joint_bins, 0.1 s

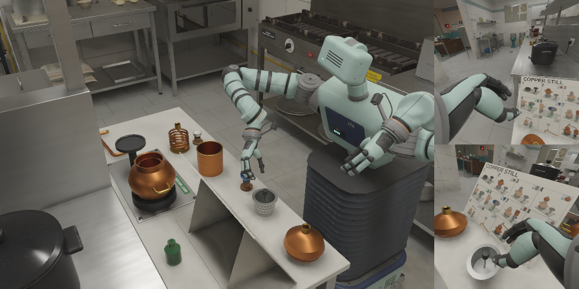R joints 104 68 -77 124 -129 52 -104, 522 -23 145, -14 50 -86, 97 26 0, 36, tips 13 15 105, 18 64 106, 3 64 105. L joints 126 116 -66 123 120 -85 116, 499 314 380, 37 -53 -76, -82 -58 0, 27, tips 12 -20 104, 17 -59 105, 3 -60 105. Torso joints 94. Base. Camera 1125 823 927, -40 -74 -54, -87 49 -3

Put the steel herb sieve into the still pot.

127 126 128 128 124 128 130 114 128 128 128 128 128 128 128 128 128 128 128 128 128 128 128 128 86 128 128 128 128 128 128 128 128 128 128 128 128 128
